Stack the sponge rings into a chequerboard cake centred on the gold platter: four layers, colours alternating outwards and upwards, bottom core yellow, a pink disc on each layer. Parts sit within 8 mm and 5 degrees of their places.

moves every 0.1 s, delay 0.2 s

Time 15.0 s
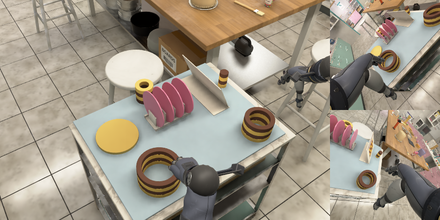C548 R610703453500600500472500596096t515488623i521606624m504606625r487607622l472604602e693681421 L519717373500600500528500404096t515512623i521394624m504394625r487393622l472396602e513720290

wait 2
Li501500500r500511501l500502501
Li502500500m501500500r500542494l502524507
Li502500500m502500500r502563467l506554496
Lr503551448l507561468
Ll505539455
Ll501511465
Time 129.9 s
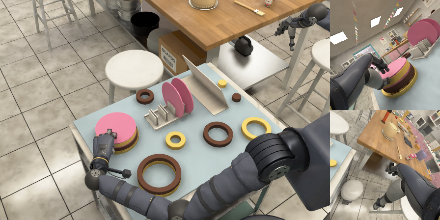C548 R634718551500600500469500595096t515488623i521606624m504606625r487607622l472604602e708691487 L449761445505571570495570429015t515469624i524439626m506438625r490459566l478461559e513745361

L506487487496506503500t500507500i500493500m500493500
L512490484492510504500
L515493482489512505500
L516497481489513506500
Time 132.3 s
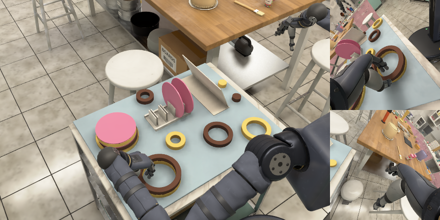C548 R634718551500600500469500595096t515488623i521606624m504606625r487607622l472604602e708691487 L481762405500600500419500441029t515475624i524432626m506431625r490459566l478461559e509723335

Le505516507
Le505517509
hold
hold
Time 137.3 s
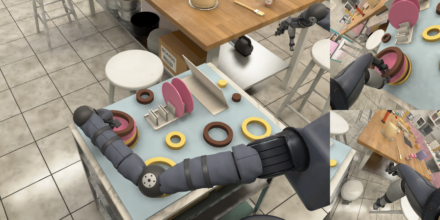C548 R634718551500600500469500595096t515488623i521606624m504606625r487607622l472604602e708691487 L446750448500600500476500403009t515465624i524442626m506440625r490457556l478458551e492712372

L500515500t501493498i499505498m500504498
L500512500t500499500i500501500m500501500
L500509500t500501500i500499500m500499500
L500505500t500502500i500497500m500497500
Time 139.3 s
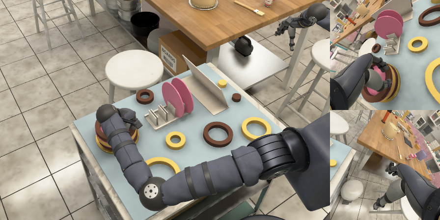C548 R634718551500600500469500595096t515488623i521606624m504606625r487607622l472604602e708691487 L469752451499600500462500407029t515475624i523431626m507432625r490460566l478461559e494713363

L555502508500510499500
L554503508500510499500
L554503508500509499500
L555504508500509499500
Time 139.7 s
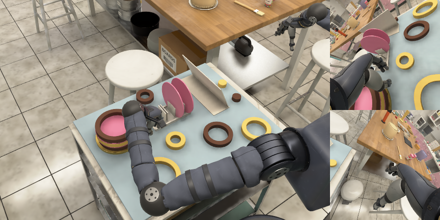C548 R634718551500600500469500595096t515488623i521606624m504606625r487607622l472604602e708691487 L493753455500600500449500414029t515475624i523431626m507432625r490460566l478461559e494714359

L554504508501510500500
L554505508501510500500
L554505508500509499500
L554505508500509499500
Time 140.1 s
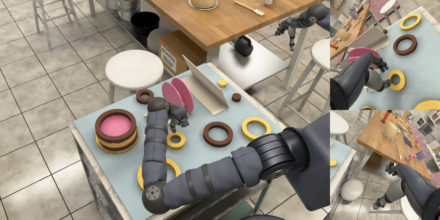C548 R634718551500600500469500595096t515488623i521606624m504606625r487607622l472604602e708691487 L514754457500600500439500421029t515475624i523431626m507432625r490460566l478461559e496718362

L554506508500509500500
L555506508500509500500
L555506508500510500500
L554507508500510500500
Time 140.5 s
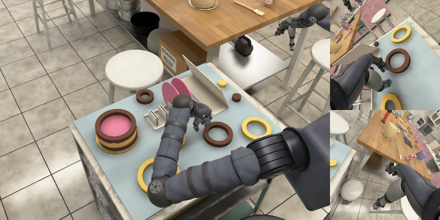C548 R634718551500600500469500595096t515488623i521606624m504606625r487607622l472604602e708691487 L540757461500600500427500431029t515475624i523431626m507432625r490460566l478461559e499727372

L553508508500509499500
L553509508500509499500
L553511508500509500500
L552513507500509500500
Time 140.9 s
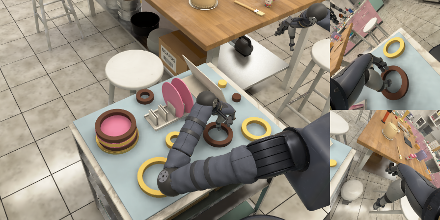C548 R634718551500600500469500595096t515488623i521606624m504606625r487607622l472604602e708691487 L561760464500600500419500441029t515475624i523431626m507432625r490460566l478461559e506737386

L546513506501508500500
L533511505501507500500
L520508503500504499500
L508505501
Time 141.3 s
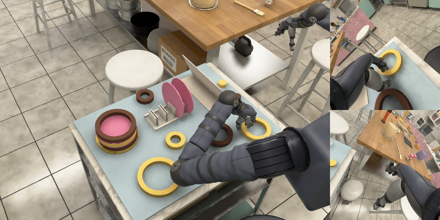C548 R634718551500600500469500595096t515488623i521606624m504606625r487607622l472604602e708691487 L585766467499600500411499453029t515475624i523431626m507432625r490460566l478461559e517745399

L502501499
hold
hold
L499507501
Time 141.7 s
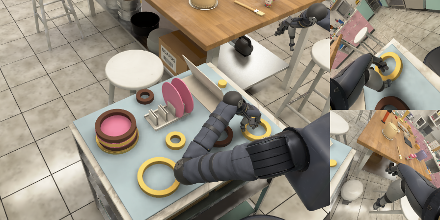C548 R634718551500600500469500595096t515488623i521606624m504606625r487607622l472604602e708691487 L588767468500600500410500455029t515475624i523431626m507432625r490460566l478461559e520747402

L499513501t500496500i500505500m500503500
L499515500m500504500
L499514500t500496500i500506499m500504500
L500510500t500496500i500506499m500504500
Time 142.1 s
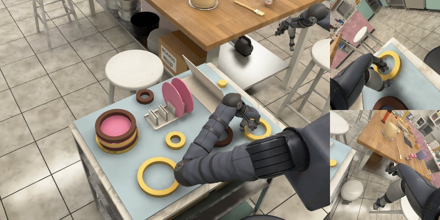C548 R634718551500600500469500595096t515488623i521606624m504606625r487607622l472604602e708691487 L588771468500600500411500455025t515473624i523434626m506433625r490460566l478461559e520747400

L500506499i500505500m500504500
Lt500496500i500499500m500504500
Lt500499500i500499500m500499500
L500501500t501495498i500502499m500501499r500500499
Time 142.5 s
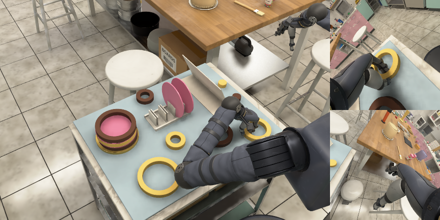C548 R634718551500600500469500595096t515488623i521606624m504606625r487607622l472604602e708691487 L588775468500600500411500455017t515470624i524439625m507438625r490460566l478461559e520748399

Lt501491497i499505499m499503498r500500497l501500498
Lm499505499
Lr500500497l501499497
L500495500t501492498m500504499r500500497
L500487500r500500497l501500498e501500504
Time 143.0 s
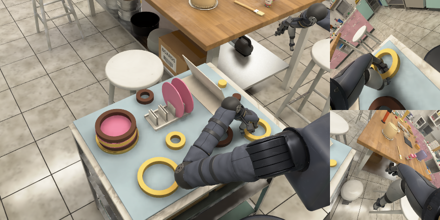C548 R634718551500600500469500595096t515488623i521606624m504606625r487607622l472604602e708691487 L588775468500600500411500455015t515469624i523439625m506438625r490460564l479461558e520748398

L494481495500498500500t501491498i500504499r500500497l500500498
L483478484500494500500
L469477478500490500500i500505498m500504498r500499497l500500498
L459478478500487500500
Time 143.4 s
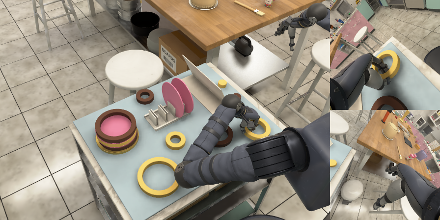C548 R634718551500600500469500595096t515488623i521606624m504606625r487607622l472604602e708691487 L587770467500600500411500454015t515468624i523439625m506438625r490460561l479460555e520748399

L453481481500487500500m500505498r500499497l500499498
L450484485500487500500
L449485488500487500500
L448486489499487500500r500499499l500499499e480469461
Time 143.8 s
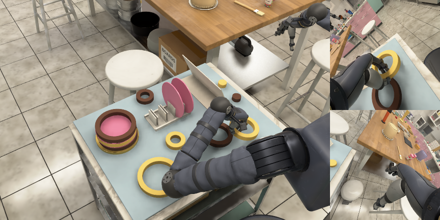C548 R634718551500600500469500595096t515488623i521606624m504606625r487607622l472604602e708691487 L571761458500600500420501439014t515468624i524439625m506438625r490459558l479460553e508740384

L447487490499487500500e483467463
L446489491500487500500e486464464
L446489492500487501500
L447489493500487501500
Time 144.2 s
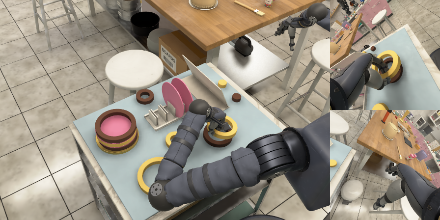C548 R634718551500600500469500595096t515488623i521606624m504606625r487607622l472604602e708691487 L551755454501600500432500427014t515468624i524439625m507438625r490458556l478459551e498726367

L447490493500487500500e497472475
L447490494500487500500e502488480
L446490494500487500500e506503486
L445491494499487501500e505506492
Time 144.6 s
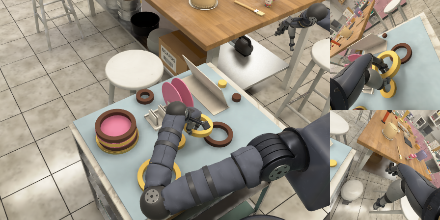C548 R634718551500600500469500595096t515488623i521606624m504606625r487607622l472604602e708691487 L524750451500600500450501413014t515468624i524440625m507439625r490458556l478458551e495711354

L445492495499487501500e503504495
L446492496500486501500e501501498
L445493496500486500500
L445494497500487500500
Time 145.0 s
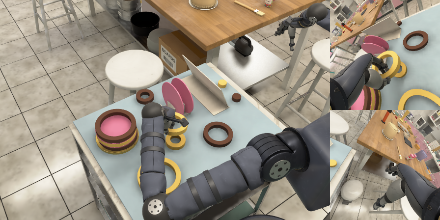C548 R634718551500600500469500595096t515488623i521606624m504606625r487607622l472604602e708691487 L501746448500600500468500405014t515468624i524440625m507439625r490458556l478458551e497712349

L445495499500487501500
L445497501499487501500
L450500504500488501500
L459502506500489501500e491476511
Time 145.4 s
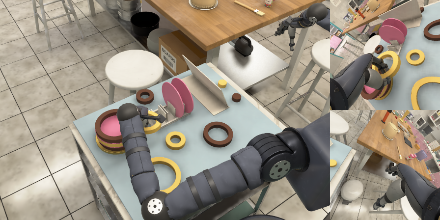C548 R634718551500600500469500595096t515488623i521606624m504606625r487607622l472604602e708691487 L477744447501600500488501401013t515467624i524440625m507439625r490458556l478458551e496710350

L465505507500490501500e492482514
L470506508500492501500e495497517
L478508511501494500500e498511518
L488508510501496500500e500514514
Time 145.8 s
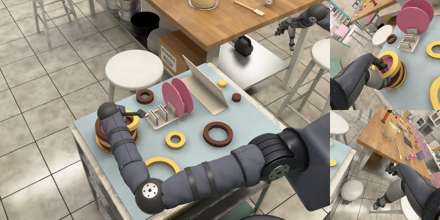C548 R634718551500600500469500595096t515488623i521606624m504606625r487607622l472604602e708691487 L458745449500600500504499400013t515467624i524440625m507439625r490458556l478458551e492701355

L495504505500498501500
hold
hold
hold
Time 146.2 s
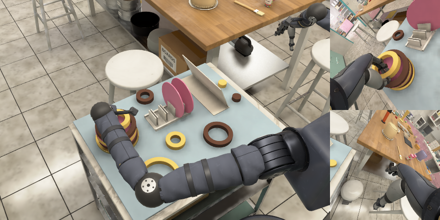C548 R633718551500600500469500595096t515488623i521606624m504606625r487607622l472604602e708691487 L451747453501600500511500401013t515467624i524440625m507439625r490458556l478458551e492706361

hold
L500506502504500494500
L500511503507499488500
L500512502505499491500
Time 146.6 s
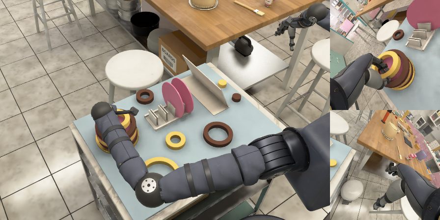C548 R634718551500600500469500595096t515488623i521606624m504606625r487607622l472604602e708691487 L451747453500600500511500401013t515467624i524440625m507439625r490458556l478458551e492706361

L499509501502500497500
L498506499t500494499r499499499
L498503499500500502500t500495499i499504499m500503498
L499503499500500505500t500498500i500501500m500501500r500499500
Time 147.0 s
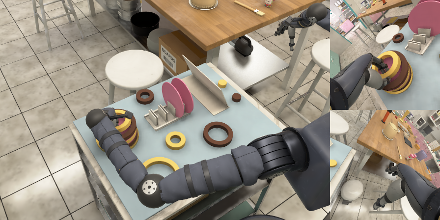C548 R634718551500600500469500595096t515488623i521606624m504606625r487607622l472604602e708691487 L451752454512599507512505401013t515467624i524440625m507439625r490458556l478458551e493711363

L502505499499500508500t500501500i500499500m500499500r501501500
L503505499499500507500t500502500i500498500m500498500
L503503499500500505500t500503500i500496500m500497500
L502502499500500503500t500504500i500495500m500496500
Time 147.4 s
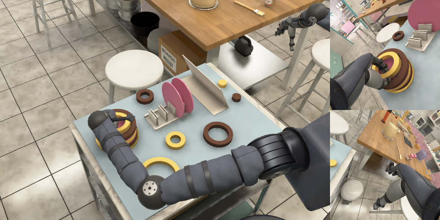C548 R634718551500600500469500595096t515488623i521606624m504606625r487607622l472604602e708691487 L451754454507600506511505401014t515468624i524439625m507438625r490457556l478458551e493710361

Lt500504500i500495500m500495500r500502503l500502504
Lt500504500i500496500r499501506l500501503
Lr499501505l501502506
L500499500t500503500
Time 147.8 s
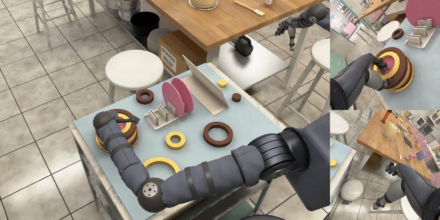C548 R634718551500600500469500595096t515488623i521606624m504606625r487607622l472604602e708691487 L451755453500600505511505401022t515472624i524435625m507434625r491458556l478458551e493709359

L501492502500499500500r500499504l500500503
L504484507500496500500l500500502
L511483522499492499500r500500502l500500502
L519487538499488499500t500499500r500500502
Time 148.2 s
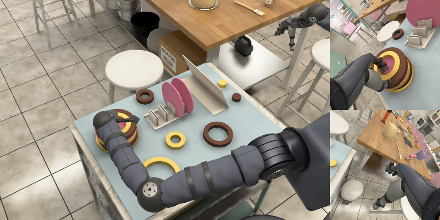C548 R634718551500600500469500595096t515488623i521606624m504606625r487607622l472604602e708691487 L451755453500600505511505401029t515475624i524432625m507432625r490460562l479461557e493708359

L523495548499487500500r500501501
L524502551499486500500
L524506551499486500500r500500501
L523508549499486500500
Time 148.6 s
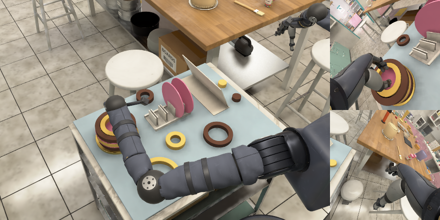C548 R634718551500600500469500595096t515488623i521606624m504606625r487607622l472604602e708691487 L457749465501600504525504403029t515475624i524432625m507431625r490459565l478461559e492712369

L523511549499486500500
L524513549499486501500
L524515549499486501500
L523517548499486500500
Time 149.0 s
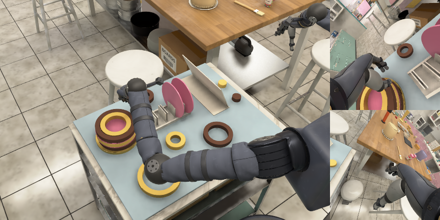C548 R634718551500600500469500595096t515488623i521606624m504606625r487607622l472604602e708691487 L468751487501600502544502410028t515475624i524432625m507431625r490460566l478461559e497721390

L522521545500486500500
L520525540500487500500
L514525528499490500500
L507520515499493500500
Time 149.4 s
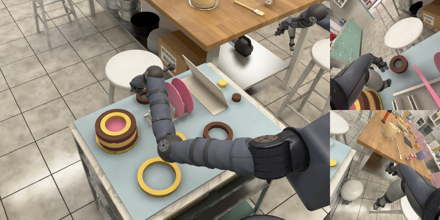C548 R634718551500600500469500595096t515488623i521606624m504606625r487607622l472604602e708691487 L479759510500600501564501423028t515475624i524432625m507431625r490459566l478461559e507725412

L502512505
hold
hold
L500501499
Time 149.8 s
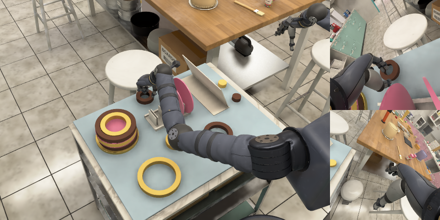C548 R634718551500600500469500595096t515488623i521606624m504606625r487607622l472604602e708691487 L483767519500600500572500431028t515475624i524432625m507431625r490459566l478461559e515726422

hold
hold
L500506500
L499513499t500497500i500503500m500504500
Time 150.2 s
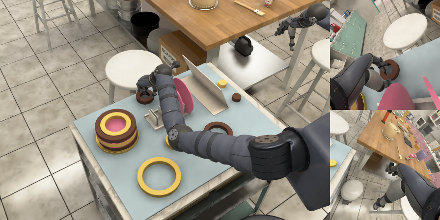C548 R634718551500600500469500595096t515488623i521606624m504606625r487607622l472604602e708691487 L483767519500600500572500431028t515475624i524432625m507431625r490459566l478461559e515726422

L500516499t500496500i500504500
L500514500m500504500
L500510501t500497500i500504500m500505500
L500506500t500497500i500504500
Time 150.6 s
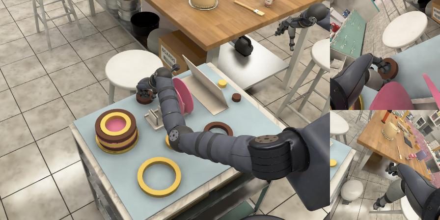C548 R634718551500600500469500595096t515488623i521606624m504606625r487607622l472604602e708691487 L483771518500600500572499431025t515473624i524433625m507433625r490459566l478461559e516728422

Lt500497500i500504500m500505500
Lt500497500i500504500m500505500
Li499500500m499501500r500500499
Lt501495499i499501500m499501499r500500497l501500498
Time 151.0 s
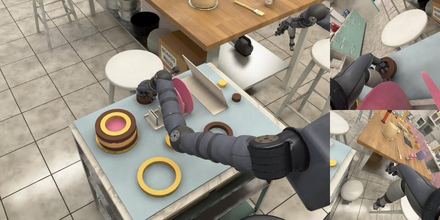C548 R634718551500600500469500595096t515488623i521606624m504606625r487607622l472604602e708691487 L483775519500600500572500431016t515470624i524438625m507439625r490459566l478461559e516728422

L500499499500499500500
L499492499t500495499i500503499m500503499r500500497l501500497
L498483497500499500500r500500497
L494470491501497501500l500499498
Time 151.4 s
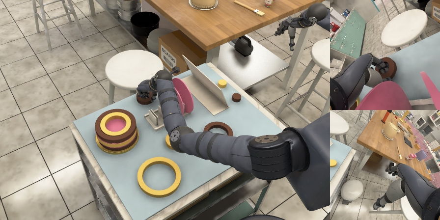C548 R634718551500600500469500595096t515488623i521606624m504606625r487607622l472604602e708691487 L483775518500600500572500431015t515469624i523438626m506439625r490459564l479461558e516728422

L490460483502494502500r500499498
L486460473502493502500e479493477
L484465466502493502500t500494499m500503499l500500499
L481472461501493502500m500504499r500500499
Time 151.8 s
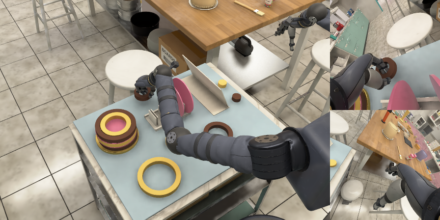C548 R634718551500600500469500595096t515488623i521606624m504606625r487607622l472604602e708691487 L481765516499600501575501434015t515469624i523439625m506440626r490460561l479460556e512727418

L480478457501494502500l500500499
L480485454500494500500r500499499
L479489453499493499500
L479493453498492498500
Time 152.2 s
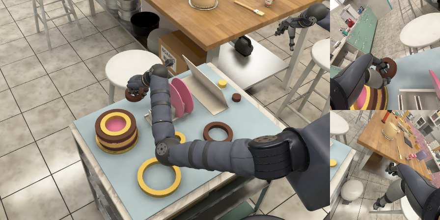C548 R634718551500600500469500595096t515488623i521606624m504606625r487607622l472604602e708691487 L474751501495600504581506442014t515469625i523439625m507440626r490459560l479460555e503725404

L479497453498492497500
L479501453498493496500
L481503456498493497500e490485462
L485504466499494498500e493487471
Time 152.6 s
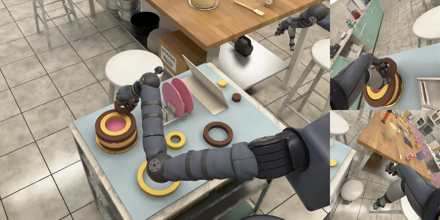C548 R634718551500600500469500595096t515488623i521606624m504606625r487607622l472604602e708691487 L463747478497600502588504452014t515468625i523439625m507440626r490458560l478460554e497722388

L491503478499496499500
L496502490
hold
hold
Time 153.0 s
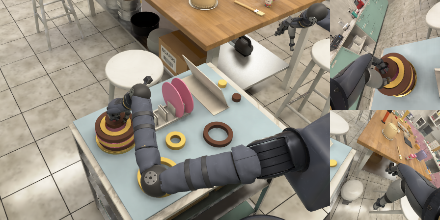C548 R634718551500600500469500595096t515488623i521606624m504606625r487607622l472604602e708691487 L457749463500600500592500460014t515468625i523439625m507440626r490458560l478460554e494718375

hold
L499504500507500498500
L499507501513500497500
L500508500510500497500
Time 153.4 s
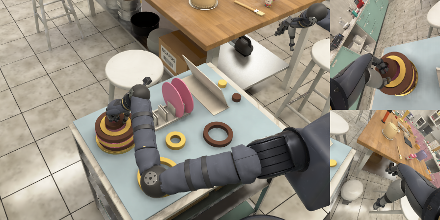C548 R634718551500600500469500595096t515488623i521606624m504606625r487607622l472604602e708691487 L457749463500600500592500460014t515468625i523439625m507440626r490458560l478460554e494717374

L500507500
L499505499500500500500
L499503498498500501500
L500504499494500503500
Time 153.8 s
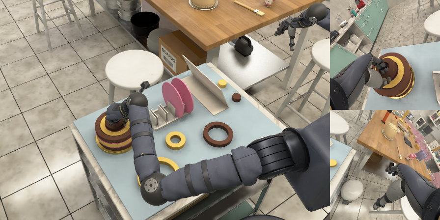C548 R634718551500600500469500595096t515488623i521606624m504606625r487607622l472604602e708691487 L456752463504599513592501460014t515468625i523439625m507440626r490458559l478460554e494718369

L501506501491500504500t500496499
L501505502492500504500t500499500i500501500m500501500
L501503502494500503500t500501500i500499500m500499500
L501501501t500502500i500498500m500498500
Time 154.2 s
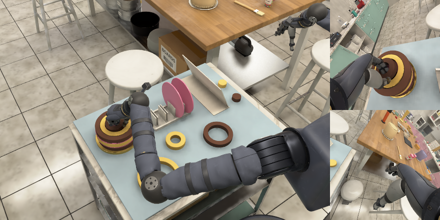C548 R634718551500600500469500595096t515488623i521606624m504606625r487607622l472604602e708691487 L456754463501600505592501460014t515468625i523439625m507440626r490458559l478460554e495719372

Lt500503500i500496500m500496500
Lt500505500i500495500m500496500
Lt500507500i500494500m500492499r500501503l500500502
Li500496500m500494499r500502503l501502503
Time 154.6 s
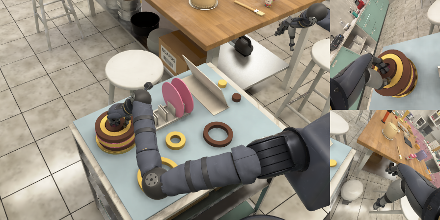C548 R634718551500600500469500595096t515488623i521606624m504606625r487607622l472604602e708691487 L456755463498600499592502460018t515470625i524437625m507438626r490458560l478460554e495720374

Lr500502504
Lt501502499m500499500r500501503l500501503
L501495501l500500502
L502486504500501500500t501500500r500500502
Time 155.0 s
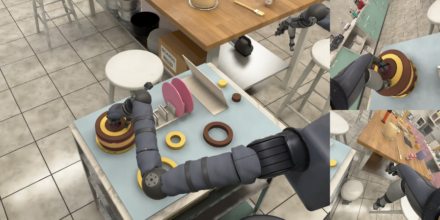C548 R634718551500600500469500595096t515488623i521606624m504606625r487607622l472604602e708691487 L456755463498600499592502460030t514476625i524432625m507431625r490460563l479461557e495720374

L506475511500504500500t500498500l500499501
L512465519500506500500t500501500i500497500m500498500
L520461525500507500500t500510500i500489500m500490500l500500501
L526462528500508501500i500489500m500489500
